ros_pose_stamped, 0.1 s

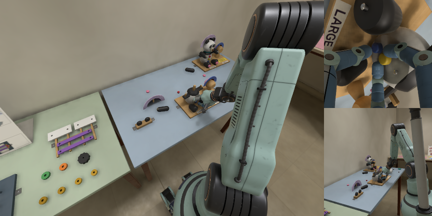R 382 -306 57, 59 1 -81, 81 5 59, 20, tips 0 -18 145, 16 8 146, -15 8 146. Base. Head -31 52. Camera 37 171 675, 53 -32 -79, -51 -86 0
pose: {position: {x: 0.3820, y: -0.3058, z: 0.0567}, orientation: {x: 0.655, y: 0.690, z: 0.217, w: 0.219}}
gripper: {position: 0.0198}
thumb: {thumb_x: 0.0000, thumb_y: -0.0183, thumb_z: 0.1455}
index: {index_x: 0.0160, index_y: 0.0078, index_z: 0.1458}
middle: {middle_x: -0.0154, middle_y: 0.0084, middle_z: 0.1459}
base: {forward: 0.0000, left: 0.0000, turn_left: 0.000}
head: {pan: -0.540, tilt: 0.908}

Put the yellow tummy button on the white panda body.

pose: {position: {x: 0.3823, y: -0.3044, z: 0.0567}, orientation: {x: 0.662, y: 0.683, z: 0.215, w: 0.221}}
gripper: {position: 0.0184}
thumb: {thumb_x: 0.0000, thumb_y: -0.0182, thumb_z: 0.1454}
index: {index_x: 0.0146, index_y: 0.0079, index_z: 0.1454}
middle: {middle_x: -0.0144, middle_y: 0.0085, middle_z: 0.1454}
base: {forward: 0.0001, left: 0.0000, turn_left: 0.000}
head: {pan: -0.539, tilt: 0.908}
